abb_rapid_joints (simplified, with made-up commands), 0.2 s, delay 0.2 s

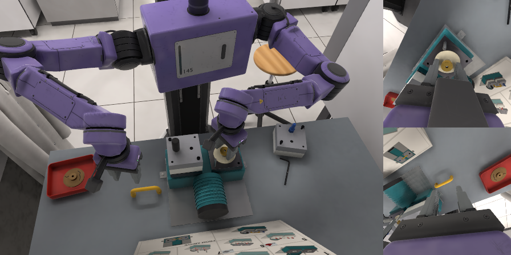R joints 149 67 41 115 -35 -107 -81, 436 -319 180, 0 0 -100, -44 -90 0, 44. L joints 84 15 103 102 -48 -128 -118, 409 -30 121, 0 0 -100, 94 35 0, 40. Torso joints 651. Base. Camera 770 -243 807, -56 17 -81, 30 95 -1
T_ROB_R: MoveAbsJ [148.9,67.0,41.0,115.1,-34.9,-107.3,-81.3], v10, fine, tool0;
T_ROB_R: g_MoveTo 44.3;
T_ROB_L: MoveAbsJ [83.6,15.3,102.9,102.4,-48.1,-128.0,-117.9], v10, fine, tool0;
T_ROB_L: g_MoveTo 40.0;
Set_torso [651.0];
Set_base [0.0,0.0,0.0];

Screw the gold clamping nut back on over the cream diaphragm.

T_ROB_R: MoveAbsJ [149.4,66.8,41.1,114.8,-34.1,-107.9,-81.2], v10, fine, tool0;
T_ROB_L: MoveAbsJ [87.8,15.9,99.6,102.1,-47.4,-123.2,-102.0], v100, fine, tool0;
Set_torso [646.4];
Set_base [0.0,-0.1,0.0];
